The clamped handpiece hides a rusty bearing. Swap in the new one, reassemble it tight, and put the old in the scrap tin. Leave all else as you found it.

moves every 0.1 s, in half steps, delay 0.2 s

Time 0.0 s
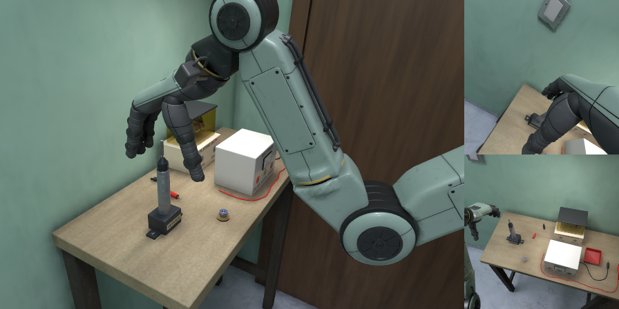C527 R475566367500600500415500552115t519487648i527625649m505626650r484626645e557575345

hold
R500494500
R500480500e500482500
R500464500e500464500
R500452500e499454501
R500450500e497454500
R500454500e497456500
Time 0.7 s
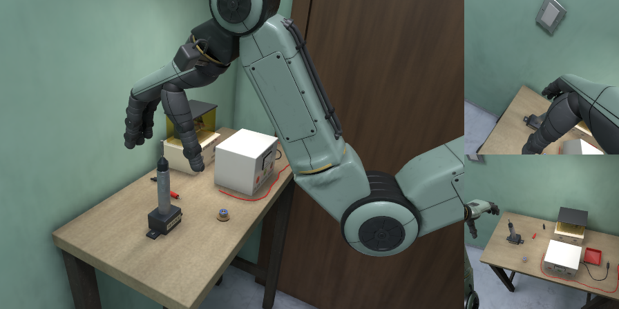C527 R475561367500600500415500552115t519487648i527625649m505626650r484626645e557570345

R500466500e503464500
R500482500e507476499
hold
hold
hold
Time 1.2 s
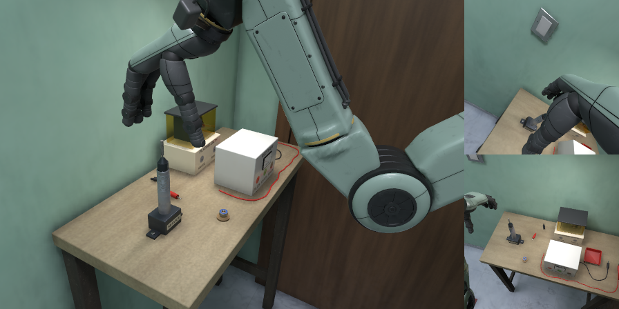C527 R475551367500600500414500552115t519487648i527625649m505626650r484626645e557560345

R500498500
hold
hold
Ri501500500m501500500r500488501
Ri502500500m502500500r500451492
Ri503500500m502500500r502429465
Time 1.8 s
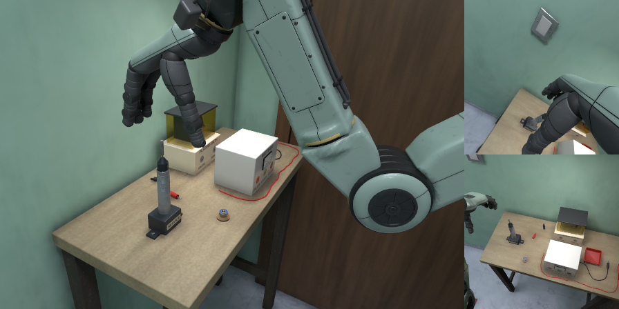C527 R475551367500600500414500552115t519487648i527625649m505626650r484626645e557560345

Rm502500500r503438437
Rr503470443
hold
Rr500500491
Ri500499500r500500498
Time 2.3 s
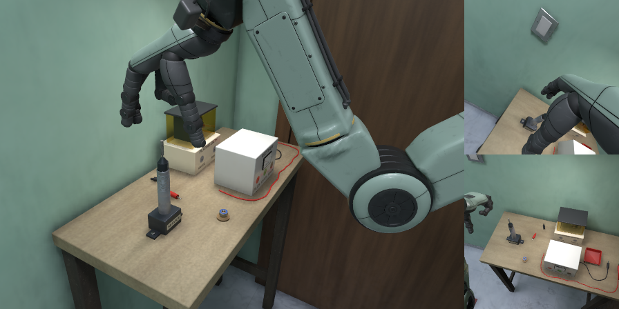C527 R475551367500600500415500552115t519487647i530625649m508626650r487548589e557560345

R496504513500512500500t500504501i500494501m500496500
R490508530500534500500t500507501i500491501m500493500
R484514549500554500500t500510501i500489500m500490500
R479520564500568500500t500510500i500489500m500489500
R477524571500576500500t500511500i500489500m500489500
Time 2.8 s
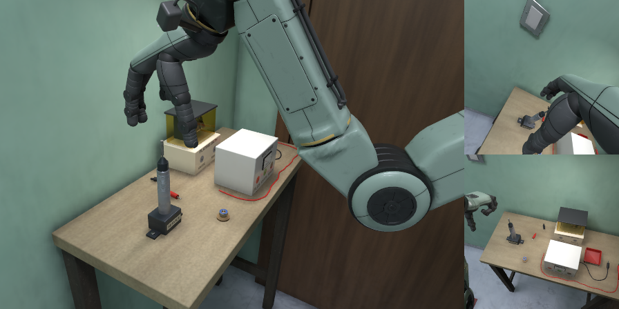C527 R474552372500600500425500566108t520492649i530617650m508621650r486548580e556559345

R479526575503578500500t500511500i501490500m500489500
R483528568503576500500t500511500i500489500m500489500
R487530558503572500500t500511500i500489500m500489500
R493526541503556500500t500511500i500489500m500489500
R497518523501534501500t500510500i500489500m500489500
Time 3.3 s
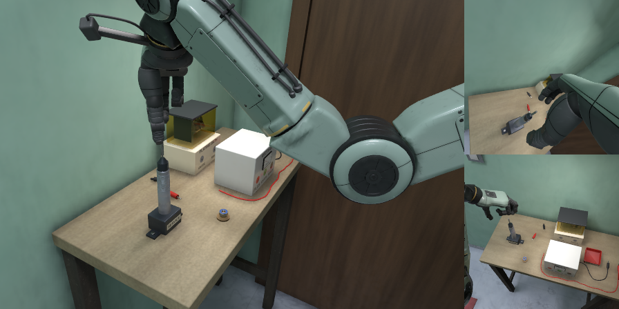C527 R469559389500600499479501598077t520507649i531602650m508605650r486548580e549550347

R499508510501518501500t500510500i500489500m500488500
Rt500509500i500489500m500488500
Rt500509500i500495500m500489500
Rt500510500i500494500m500495500
Rt500508500m500495500
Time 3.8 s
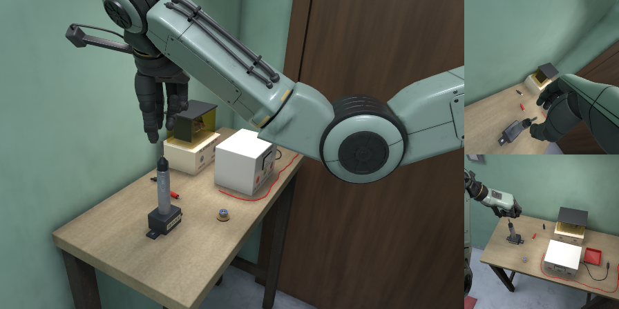C527 R468563395500600500510500599042t520524649i531583650m508586650r486548580e545543348

Rt500504499i500495499m500497499r500500499
Rt501517495i499489497m500488496r500500497
Rt500501500i501500500m500499500r501500500
Rt500507499i500497500m500497500r500500499
R503512500500506500500t499493502i501506501m500505502r500500502
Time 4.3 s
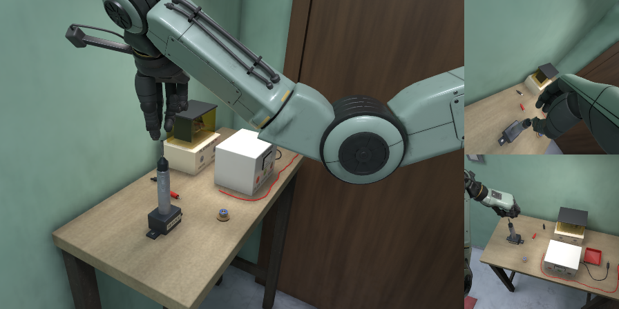C527 R468563395500600500510500600023t520535648i530576649m508577649r486548579e545543348

R507530499500516500500i500503501
R507542499500528500500r500500501
R503544500500542500500
R500542500500550500500
R500538500500544500500
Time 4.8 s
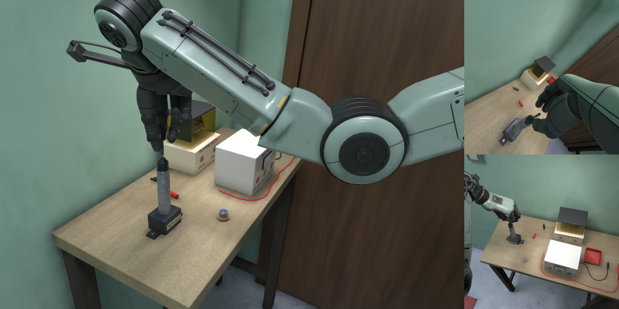C527 R469570395500600500526500597025t519534648i531579650m508578650r487548580e545543348

R500532500500536500500
R500528500499534499500
R500524500500528500500
R500518500500518500500
R500512500500508500500
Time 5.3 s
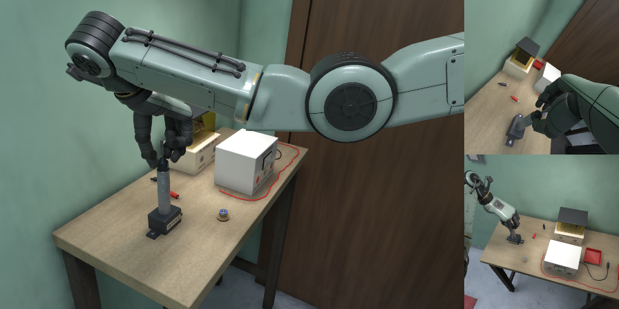C527 R469579395500600500560500580026t519534648i531579650m508579650r487548580e538529350

hold
R500500500499500501500
hold
hold
Rt500503500i500495499m500497500
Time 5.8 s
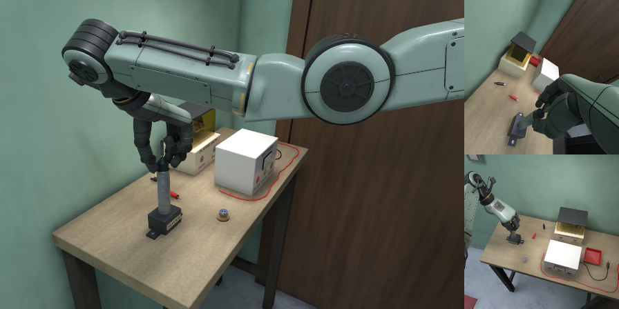C527 R469582395500600500565500576026t519534648i531579650m508579650r487548580e536524350

Rt500504500i500494499m500496500
R501500501500498500500m500496500
Rt500503500i500496500m500496500
Rt500498500i500497500m500496500
R500500500500498500500i500497500m500496500
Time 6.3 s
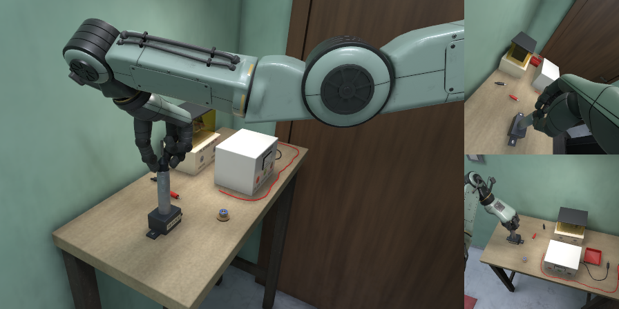C527 R469581395500600500565500576018t519537648i531573649m508575650r487548580e536525351

R501500499500494500500i500496500m500495500
R501500499500490500500i500496500m500501500
R499500499500484500500t501505500i499499500m500498499
R499502499500476500500t501515497i498495498m500494497r500500497
R499500499500464500500t502524493i498490496m500489495r500500496
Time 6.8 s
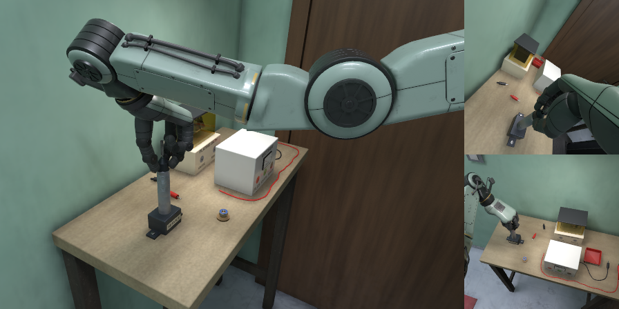C527 R469581395500600500560500580017t519534648i531570650m508571650r487548580e538528350

R501500499500456500500t502524491i498487494m499488494
R501500499500450500500t502525491i498486495m499486494r500500496
R501500499501442501500
R503498500501438501500r500500497
R503500500500436500500r500501497
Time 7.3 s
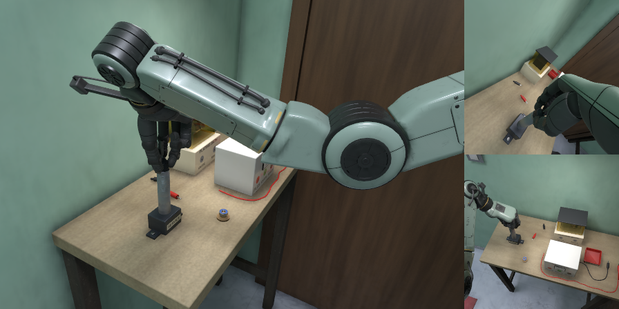C527 R469582395500600499529501596011t520539648i531570649m507570649r487548576e546545348

R500500500500428500500
R503500500500422500500r500501497
R503500500500420500500
R503500500500418500500r500501497
R503500500497418500500
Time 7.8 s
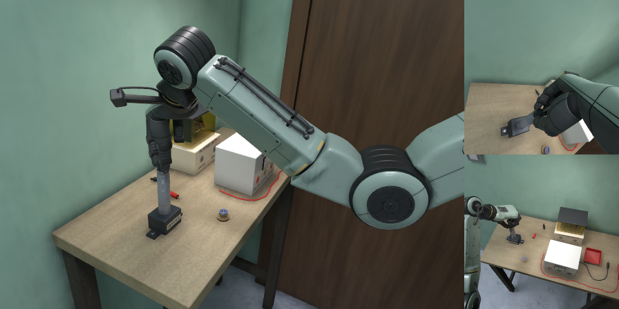C527 R469581395500600500457500590011t520539648i532570650m508569649r487550571e559561349

R503500500497422500500
R503500500497422500500r500501499
R503500500497422500500
R503500500497422500500
R503500500497422500500
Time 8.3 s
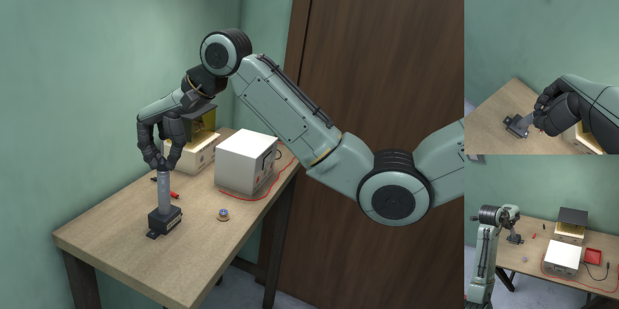C527 R469581395500600501406500535011t519540648i532570650m508570650r486551568e568566357

R504500501499420499500
R504500501499420499500
R504500501497424497500
R503500503497430497500
R503500503499434499500
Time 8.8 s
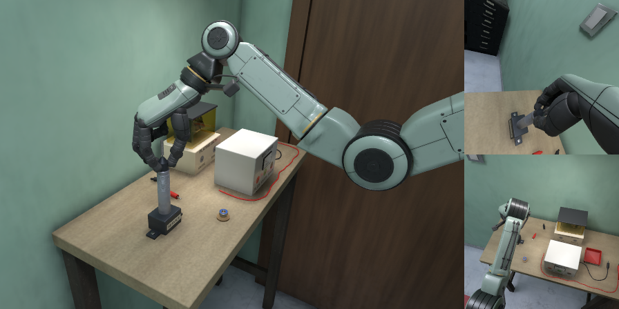C527 R469581395499600501408500461011t519540648i532570650m507570650r486551568e565558369

R504500501499444499500
R504500501497456497500
R504500501497464497500
R504500501499468499500
R503500503500468497500
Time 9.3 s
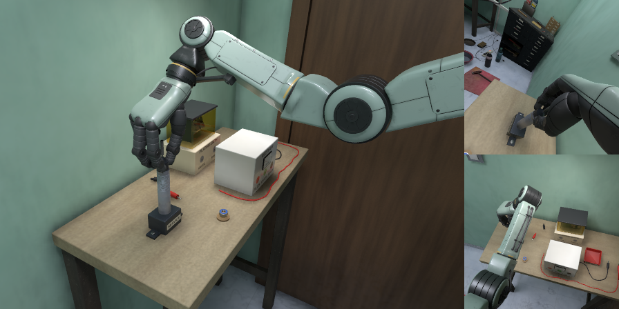C527 R469581395499600500441500419011t519540648i532570650m507570650r486551568e556542377

R503500503500468497500
R504500501500474497500
hold
hold
hold
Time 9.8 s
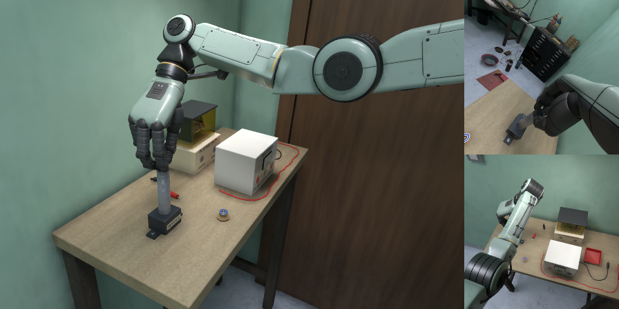C527 R469581395499600500464500407011t519539648i532570650m507570649r486551568e549526381

hold
hold
R501500501t502513496i498492497m500493497
R500500500500504497500t500501500i500499500m500499500
R500500500500512497500t500499500i500501500m500501500
R501500501500518500500
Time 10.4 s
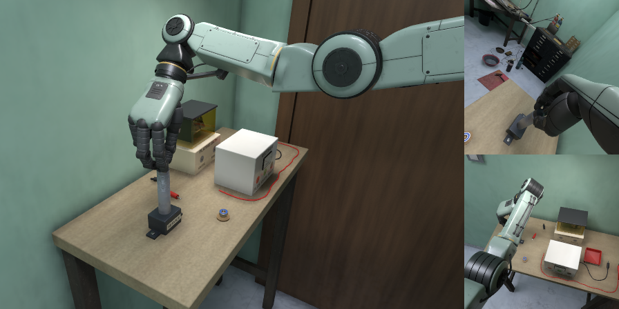C527 R469581395500600500464500407011t519539648i532570650m508570650r486551568e548524381

R501502501500528500500t500500499i500501500m500501500
R501500501500538500500t500499500i500501500
R500500500500542500500t500496500i500504500m500504500
R500500500500542500500i499505499m500504499
R500500500499546499500t500498500
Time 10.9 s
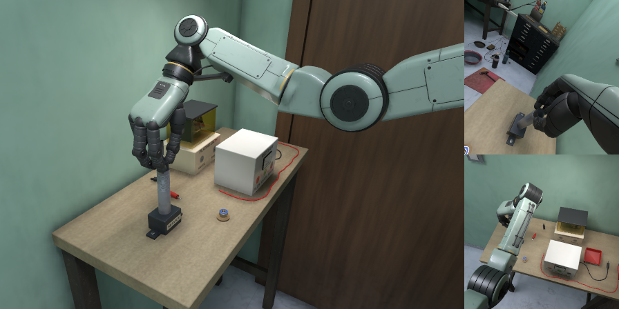C527 R469581395500600500445500416016t519537648i532572650m508572650r486551568e554537379

R500502500500556500500m500503500r500499502
R501502499500566500500t501501500i500502500r500499506
R503500497500572500500r500497508
R501500499500574500500r500498508
R500502500500578500500t500500501r500499506
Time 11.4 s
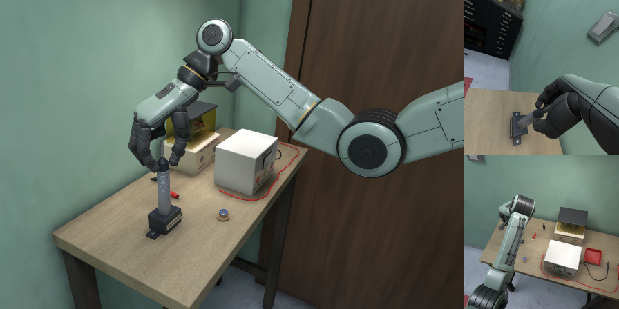C527 R469581395500600500408500461024t519535648i531577649m508577650r487550571e562554372

R499500499500578500500r500500504
R499500499501578499500
R499500499501578499500
R500502497501578499500
R500500497501578499500
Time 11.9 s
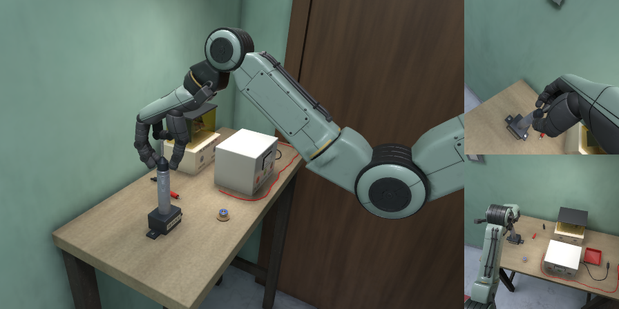C527 R469581395500600499406500533024t519535649i531578650m508577650r487548579e568565360

R499500499501580499500
R497500500503582497500
R499502499503582497500
R499502499500582497500
R499500499500578497500
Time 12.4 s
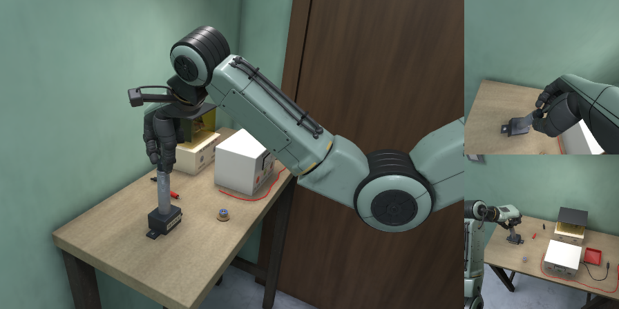C527 R469581395499600499449500586024t519535649i531578650m508577650r487548579e562564350

R499498499500572497500
R500500497500566497500
R500498500501560499500
R500498500501548499500
R500500500499538499500
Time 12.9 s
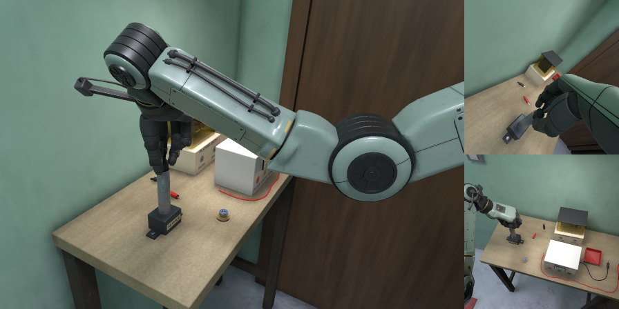C527 R469582395499600500524500597024t519535649i531578650m508577650r487548579e549549347

R500500500499534499500
R500498500500532500500
R499498499500530500500
R500500500500528500500
R501498501500518500500
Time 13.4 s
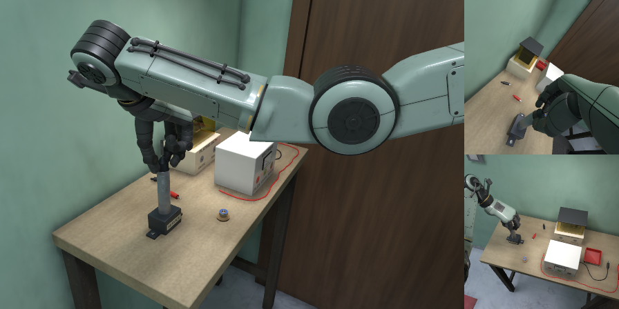C527 R469582395500600500557500582024t519535649i531578650m508577650r487548579e540533349

hold
hold
Rt500501500i499501500
R499500499500498500500t500505500i499497500m501496500
R500500500500496500500t500506500m501495500
R500500500500494500500t500506500i500496500
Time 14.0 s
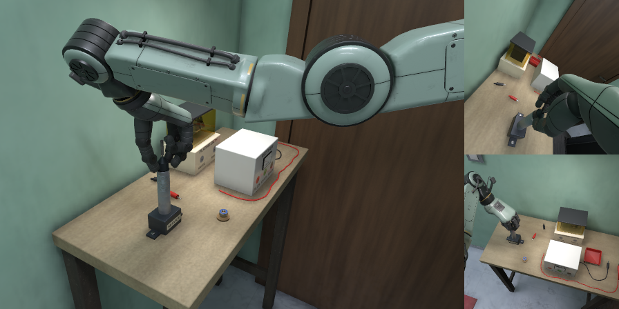C527 R469581395500600500565500576024t519535649i531578650m508577650r487548579e536524350

R501500501500492500500t500500499i500496500m500495500
R501500501500488500500t500500499i500496500m500495500
R500502500500482500500i500496500m499500500
R500502500500470500500i500496501
R501500499500460500500t500505499i500499500m500497499
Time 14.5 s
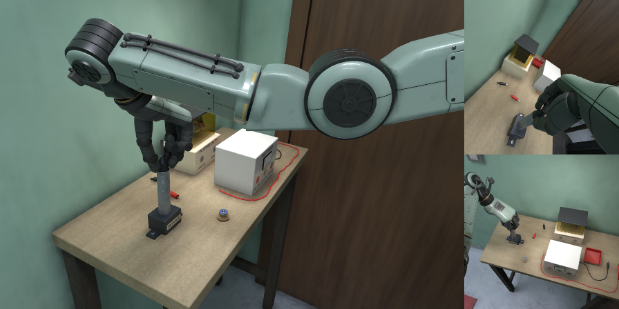C527 R469581395500600500560500580016t519537649i530573650m509571650r487548579e538529350

R501500499500456500500t501512497i499497498m500493497r500500498
R500500500500456500500t501518495i499494497m500490497r500500496
R500500500500450500500t501518495i499492497
R501500501500438500500m499491497r500500496
R501500501500430500500m499491496r500500497
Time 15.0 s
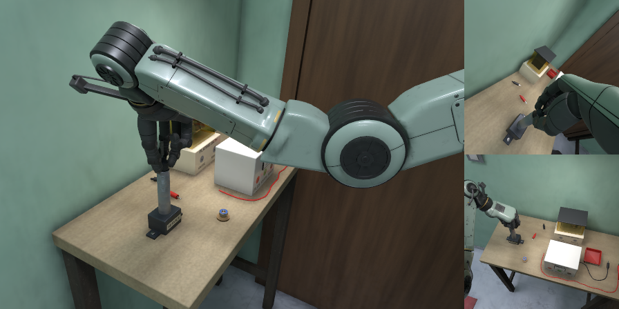C527 R469581395500600500527500596013t520539648i530572650m508570650r487549577e546545347

R501500501500424500500r500500497
R501500501499420501500r500501497
R501500501499420501500
R500500503499420501500r500501497
R500500503500420500500
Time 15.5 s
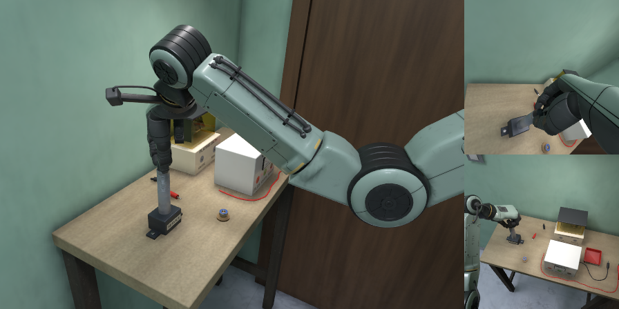C527 R469581395501600500461500592012t520540648i531571650m507570650r487549572e560561349

R500500500499420501500r500501497
R500500500499420501500
R499500501499422501500
R499500501497422500500r500501499
R499500501497422500500
